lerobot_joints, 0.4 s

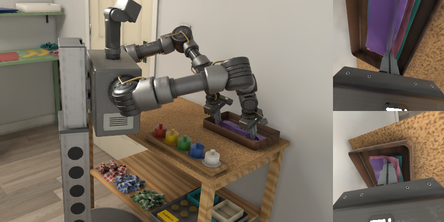R joints 112 23 -126 92 -44 2 -134, 661 -171 46, 39 18 -90, -82 -38 -43, 2. L joints 114 -10 -121 89 -69 3 121, 574 16 47, 38 18 -91, -83 -37 -42, 2. Torso joints 594. Base. Camera -165 -1379 687, 30 88 -36, 95 -30 6
{"right_j1.pos": 112.0, "right_j2.pos": 23.1, "right_j3.pos": -126.3, "right_j4.pos": 91.9, "right_j5.pos": -43.6, "right_j6.pos": 1.6, "right_j7.pos": -134.1, "right_grip.pos": 2, "left_j1.pos": 113.7, "left_j2.pos": -10.0, "left_j3.pos": -120.8, "left_j4.pos": 89.0, "left_j5.pos": -69.2, "left_j6.pos": 2.9, "left_j7.pos": 121.1, "left_grip.pos": 2, "t1.pos": 594.3, "forward.pos": 0.0, "left.pos": 0.0, "turn_left.pos": 0.0}

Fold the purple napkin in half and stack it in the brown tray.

{"right_j1.pos": 112.6, "right_j2.pos": 19.9, "right_j3.pos": -125.6, "right_j4.pos": 84.1, "right_j5.pos": -44.3, "right_j6.pos": 7.8, "right_j7.pos": -136.5, "right_grip.pos": 5, "left_j1.pos": 116.1, "left_j2.pos": -9.3, "left_j3.pos": -122.4, "left_j4.pos": 84.4, "left_j5.pos": -68.5, "left_j6.pos": 7.3, "left_j7.pos": 115.8, "left_grip.pos": 0, "t1.pos": 594.8, "forward.pos": 0.0, "left.pos": 0.0, "turn_left.pos": 0.0}
